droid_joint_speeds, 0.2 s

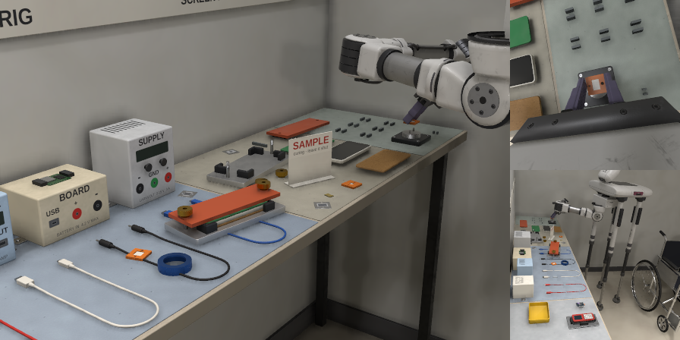R joints 34 94 95 101 -60 -99 67, 411 -557 65, 54 -21 -81, -36 -93 0, 33. Torso joints 580. Base. Camera 348 1233 524, 26 -91 -33, -96 -27 -1

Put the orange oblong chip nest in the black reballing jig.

[0.00, -0.02, 0.02, 0.04, 0.02, -0.01, -0.05, 0.71, 0.000, 0.000, 0.000, 0.00]
